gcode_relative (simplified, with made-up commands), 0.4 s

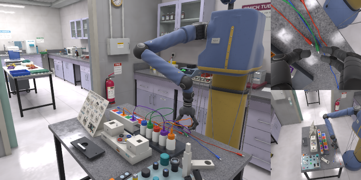R 523 -65 54, -1 0 -100, -59 81 0, 28, tips 0 -25 158, 15 25 160, -15 25 160. Base. Camera 1669 498 690, -71 -65 -27, -68 74 -1

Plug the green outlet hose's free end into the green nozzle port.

G91 G1 X-0.2 Y0.1 Z-4.7 A-0.3 B-0.1 C0.3 S27.5
